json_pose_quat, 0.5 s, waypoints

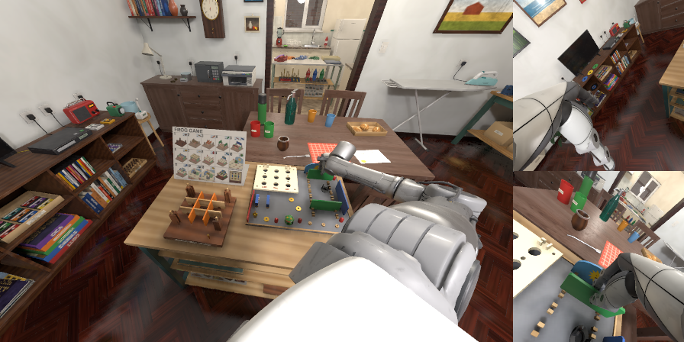R 384 -775 100, 0 0 -100, 66 -75 0, 1, tips 17 41 135, 26 59 136, 7 59 135, -11 40 67. L 353 418 493, -1 0 -100, -97 -26 1, 104, tips 9 10 133, 25 -112 135, 6 -113 135, -11 -113 131. Base. Head -42 42. Camera 114 -57 719, 55 -50 -67, -67 -74 0
{"right": {"position": [0.384, -0.775, 0.100], "rotation": [0.001, 0.936, 0.352, 0.002], "gripper": 0.001, "thumb": [0.017, 0.041, 0.135], "index": [0.026, 0.059, 0.136], "middle": [0.007, 0.059, 0.135], "ring": [-0.011, 0.040, 0.067]}, "left": {"position": [0.353, 0.418, 0.493], "rotation": [0.002, 0.793, -0.610, -0.002], "gripper": 0.104, "thumb": [0.009, 0.010, 0.133], "index": [0.025, -0.112, 0.135], "middle": [0.006, -0.113, 0.135], "ring": [-0.011, -0.113, 0.131]}, "base": [0.000, 0.000, 0.000], "head": [-0.733, 0.734]}

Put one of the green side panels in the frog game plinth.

{"right": {"position": [0.396, -0.740, 0.142], "rotation": [0.001, 0.919, 0.395, 0.002], "gripper": 0.000, "thumb": [0.019, 0.058, 0.129], "index": [0.024, 0.050, 0.133], "middle": [0.006, 0.052, 0.132], "ring": [-0.011, 0.041, 0.067]}}
